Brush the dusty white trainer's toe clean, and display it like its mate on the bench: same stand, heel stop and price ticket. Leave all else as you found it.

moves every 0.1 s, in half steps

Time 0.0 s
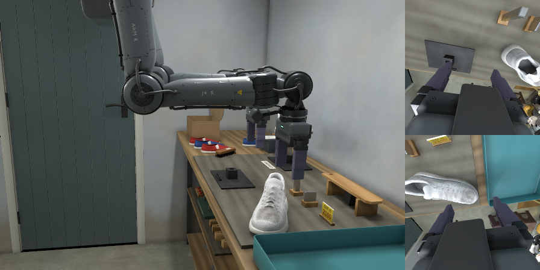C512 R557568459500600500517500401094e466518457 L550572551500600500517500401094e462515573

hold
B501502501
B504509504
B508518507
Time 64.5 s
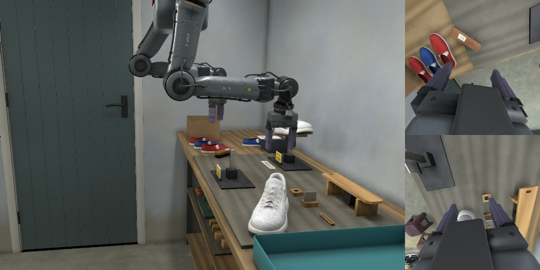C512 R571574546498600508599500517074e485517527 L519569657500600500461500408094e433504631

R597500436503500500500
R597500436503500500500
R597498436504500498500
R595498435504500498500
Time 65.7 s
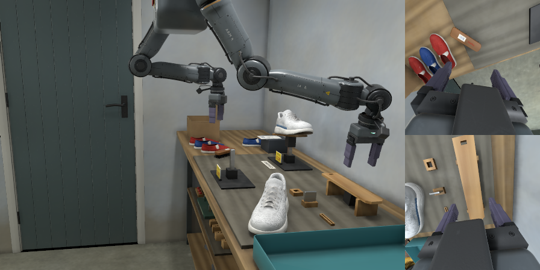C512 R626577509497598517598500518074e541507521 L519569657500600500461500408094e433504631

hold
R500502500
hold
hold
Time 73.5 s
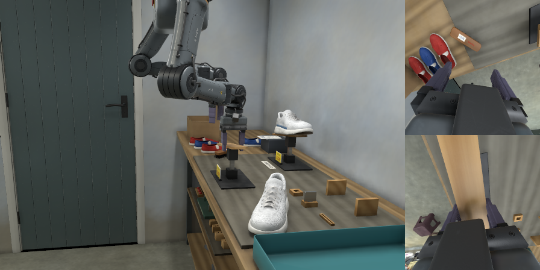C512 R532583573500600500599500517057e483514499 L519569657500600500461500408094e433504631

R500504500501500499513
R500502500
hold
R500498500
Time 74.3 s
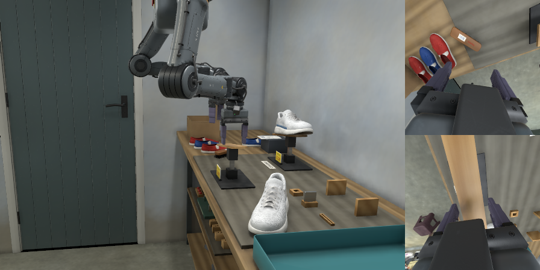C512 R533574572500600501599499517070e484513496 L519569657500600500461500408094e433504631

R532416461e484494491
R548422446504500501500e470494503
R563448430504500501500
R569474420504500501500
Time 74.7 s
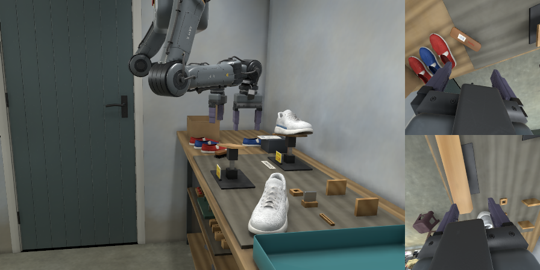C512 R544560559499600504599500517070e477512498 L519569657500600500461500408094e433504631

R574490414506500500500
R574500414506500500500
R574508414504500501500
R573514415504500501500
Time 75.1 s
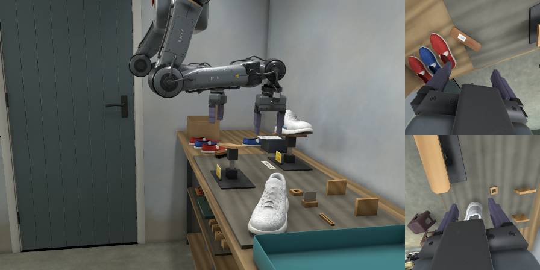C512 R561560540499600509599500517070e473514516 L519569657500600500461500408094e433504631

R575538419504500501500
R574564424504500501500
R572580428504500501500
R571590429506500500500
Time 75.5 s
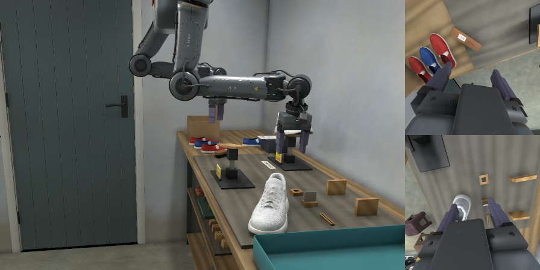C512 R577574523497599514599501517070e487517530 L519569657500600500461500408094e433504631

R568594432
R563594441503500500500
R549594458503498500500
R533592475503498500500
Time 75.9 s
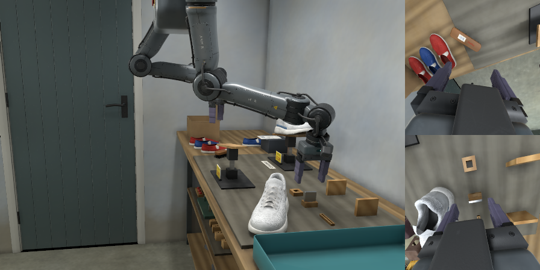C512 R589594512497598517598500517070e507517533 L519569657500600500461500408094e433504631

R514582494
R504566504
R499542507
R499520504e509498508
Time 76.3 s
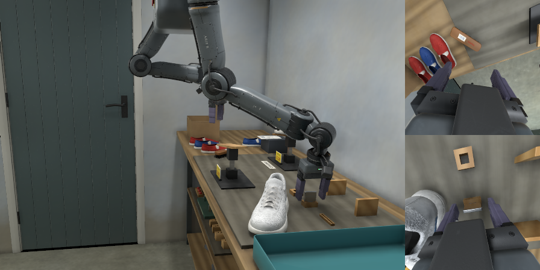C512 R590607512497598517598500518070e514516532 L519569657500600500461500408094e433504631

R500508503e506498508
Re500500503
hold
hold
hold
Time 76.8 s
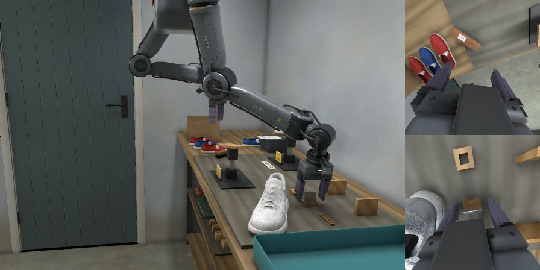C512 R590607512497598517598500517070e515516533 L519569657500600500461500408094e433504631

R500500500500500500460
R500500500500500500460
R500500500500500500460
hold
R500500500500500500460
R500500500500500500460
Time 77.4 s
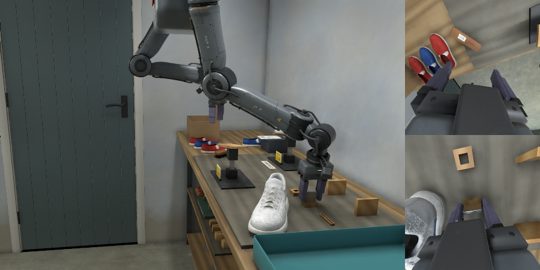C512 R590607512497598517598500517040e515516533 L519569657500600500461500408094e433504631

R500500500500500500460
hold
R500498500
R500484500
R497466503
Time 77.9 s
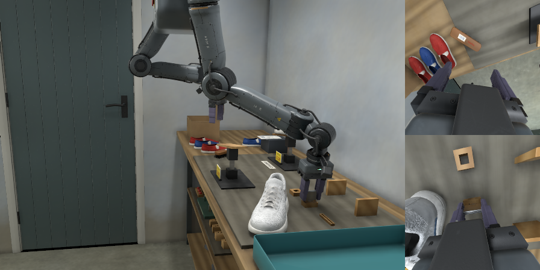C512 R590606512497598517598500517039e514516533 L519569657500600500461500408094e433504631

R488440516
R477420535497502500500
R460410560
R447406581497500500500
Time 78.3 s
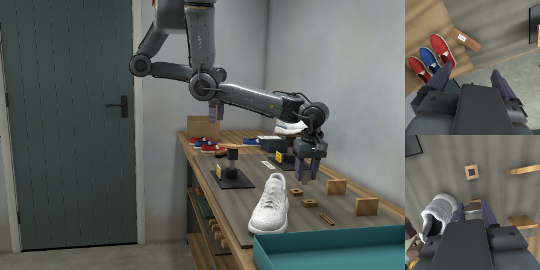C512 R585589520498599515599500517039e501518535 L519569657500600500461500408094e433504631

R439408593496500499500
R436414596494500500500
R435434597496500502500
R436458599497498500500
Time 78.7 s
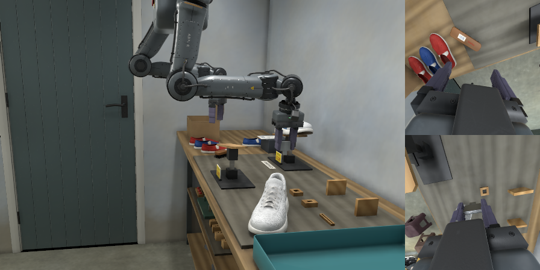C512 R571571540498599511599500517039e483517525 L519569657500600500461500408094e433504631

R435482600497498500500e478494438
R435496597497500500500
R436500596494500500500
R436502599494500500500
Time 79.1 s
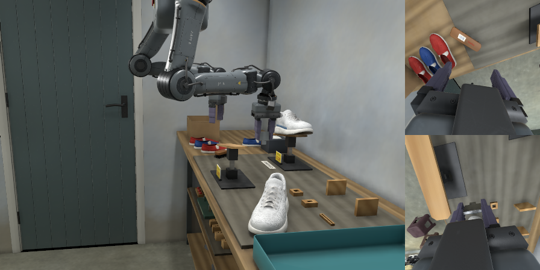C512 R557568562499600507598500517039e483516511 L519569657500600500461500408094e433504631

R438502597496500499500
R435502597496500499500
R435502597494500500500
R437502594
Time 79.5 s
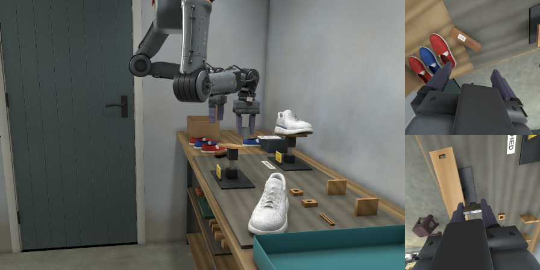C512 R542568584500600503598500517039e495517507 L519569657500600500461500408094e433504631

R436502596497500500500
R437506594494500500500
R448520579496500499500
R460534560496500499500
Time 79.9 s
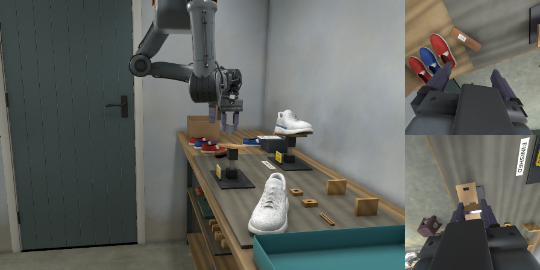C512 R529570604500600499598500517039e504518519 L519569657500600500461500408094e433504631

R472538534
R488534516
R495522503
R499510499
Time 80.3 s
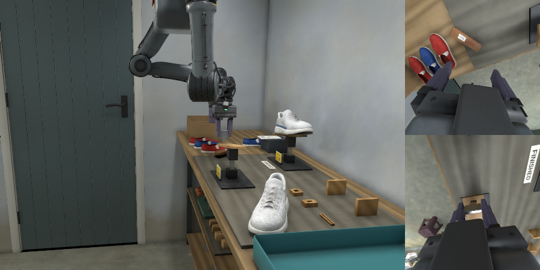C512 R525577609500600498598500517039e502518524 L519569657500600500461500408094e433504631

hold
hold
hold
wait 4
R501504501
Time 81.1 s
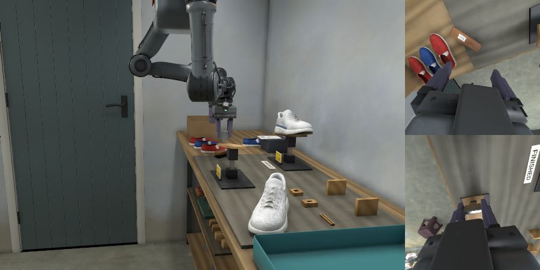C512 R525578609500600498598500517039e502518524 L519569657500600500461500408094e433504631

R503506500500502500500
R501508499
R501510499
R500510500
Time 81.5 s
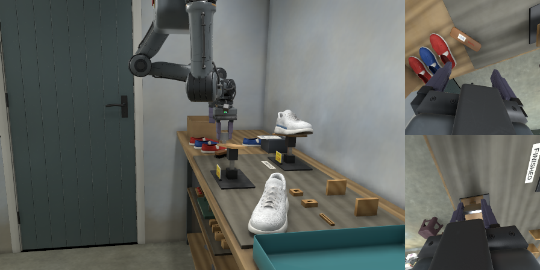C512 R526580608500600498599500517039e501518524 L519569657500600500461500408094e433504631

R500512500
R500512497
R500512497
R501510499
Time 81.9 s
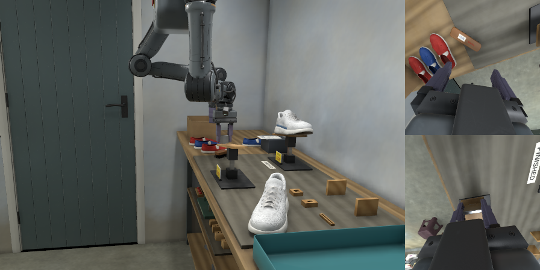C512 R525583608500600498599500517039e500518524 L519569657500600500461500408094e433504631

R501508499
hold
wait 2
R500500500500500500540
R500498500500500500540
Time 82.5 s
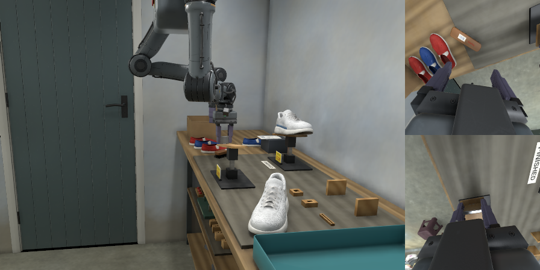C512 R526583608500600498599500517039e499518524 L519569657500600500461500408094e433504631

R500498500500500500540
R500496500500500500540
R500484500500500500535
R501470499
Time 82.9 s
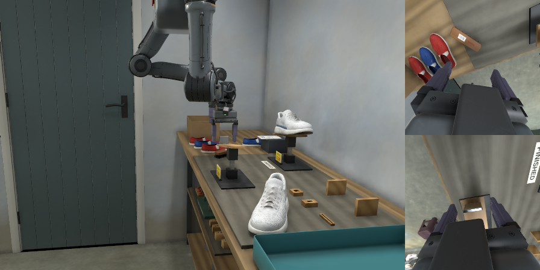C512 R525582608500600498599500517079e500518524 L519569657500600500461500408094e433504631

R507454493500502500500
R513444485
R529460464503506500500e517498469
R546484442503510500500e498498458
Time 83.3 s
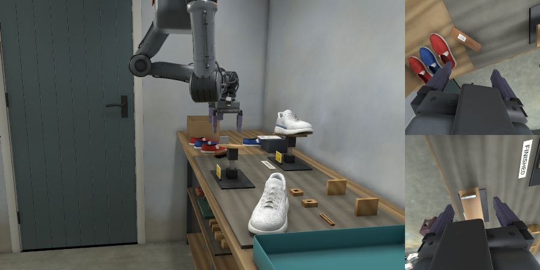C512 R529571604501600500599499514094e504518519 L519569657500600500461500408094e433504631

R561498423501512501500e476498452
R569502414504514501500e462498455
R573502409506514500500e456496466
R574502408503514500500e452496481
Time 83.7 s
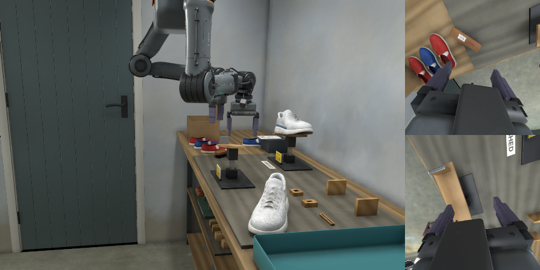C512 R544571585500600503600500504094e496518510 L519569657500600500461500408094e433504631

R576502409503514500500e453496498
R574502411504514498500
R574502411504514498500
R576502409504514498500
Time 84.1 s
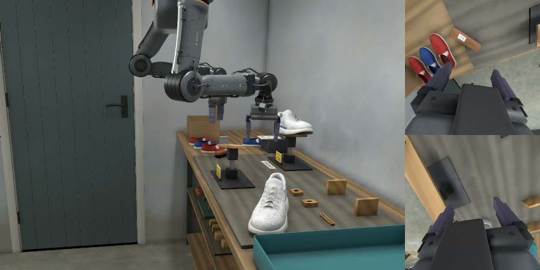C512 R560571565500600506600500493094e486517513 L519569657500600500461500408094e433504631

R576502409504516498500
R574502411503516500500
R576500412501514499500
R577500411503514497500
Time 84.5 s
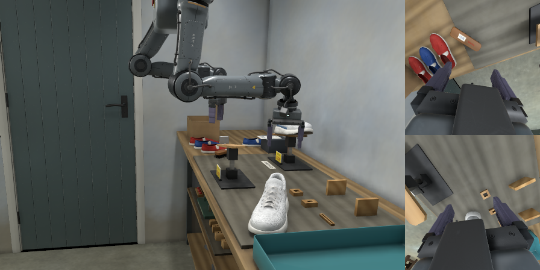C512 R577572544501600509598500482094e489518524 L519569657500600500461500408094e433504631

R576504409504514498500
R574512414504514498500
R572532422503514497500
R564548434501512499500
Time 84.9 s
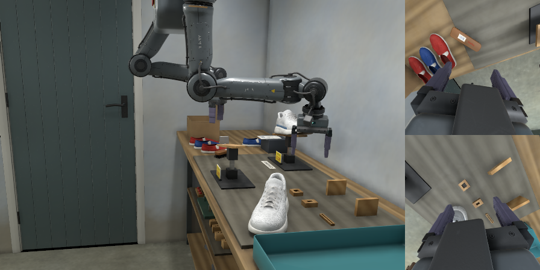C512 R593575525504599512596500471094e503518531 L519569657500600500461500408094e433504631

R546542455501508499500
R530526473501504499500
R514514491
hold
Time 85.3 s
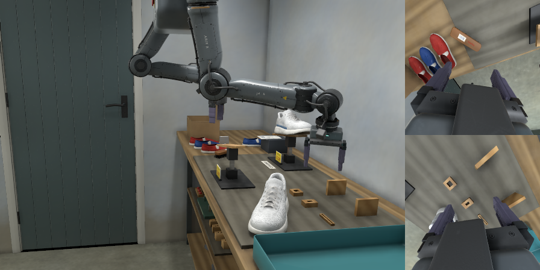C512 R600582518504599514595500467094e512517533 L519569657500600500461500408094e433504631

R501500501
R500500500500502500500
B499500500
B493497500
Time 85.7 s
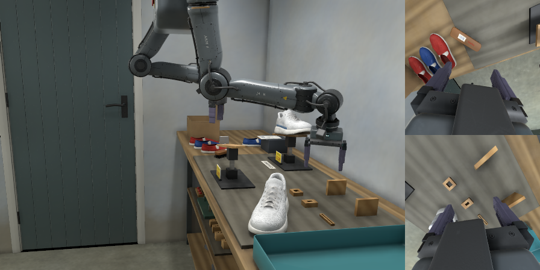C512 R600582518505599513594500467094e512517533 L519569657500600500461500408094e433504631

B482492500
B470487500
B459482500
B451478500
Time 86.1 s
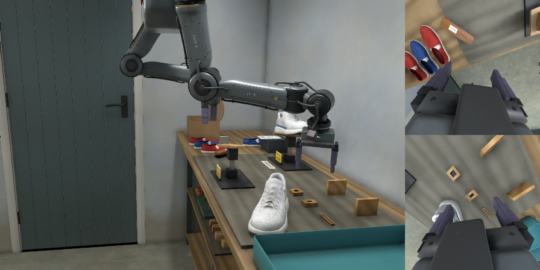C512 R590582511505599513594500467094e501517525 L508569650500600500461500408094e422504623

B446477500
B445476500
B447477500
B453479500
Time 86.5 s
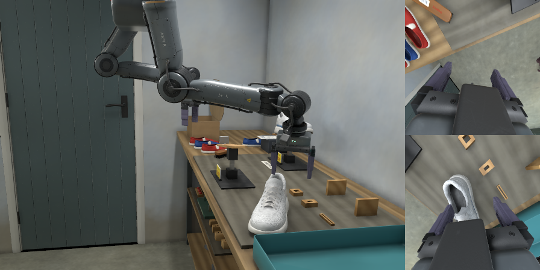C512 R567582496504599513594500467094e478517511 L485569635500600500461500408094e399504609

B461483500
B471488500
B483493500
hold
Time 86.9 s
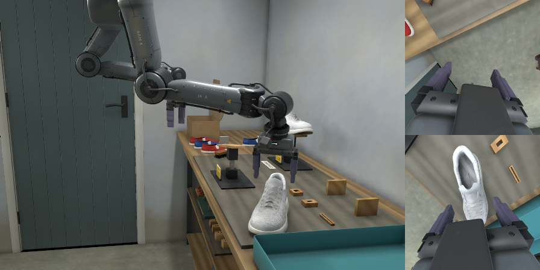C512 R554582488504599513594500467094e466517503 L472569627500600500461500408094e387504601

hold
hold
hold
hold
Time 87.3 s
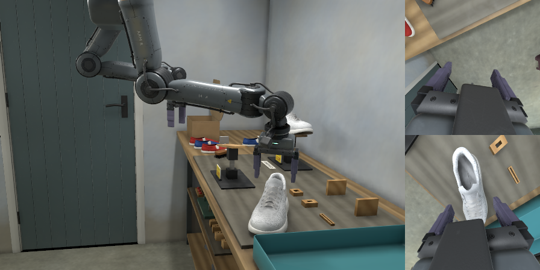C512 R555582488505599513594500467094e466517503 L473569627500600500461500408094e387504601

hold
R500516500
R501536499500498500500
R503560503
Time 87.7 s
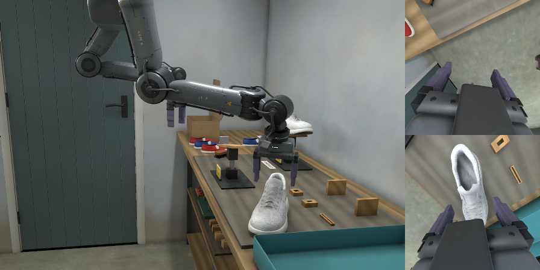C512 R555586488504599514595500467094e467517504 L473569627500600500461500408094e387504601

R503576508
R503576511
R502564510
R503540505
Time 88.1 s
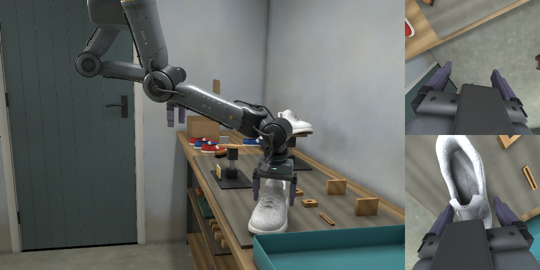C512 R556602490504599514595500468094e472515505 L473569627500600500461500408094e387504601

R501520501
R500508500
R500502500
hold
hold
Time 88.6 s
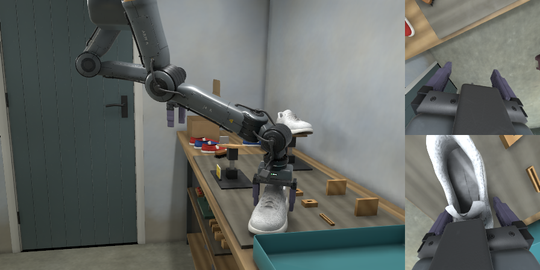C512 R556605491505599513595500468094e473515505 L473569627500600500461500408094e387504601

hold
R500500500500500500494
hold
hold
R500500500500500500494
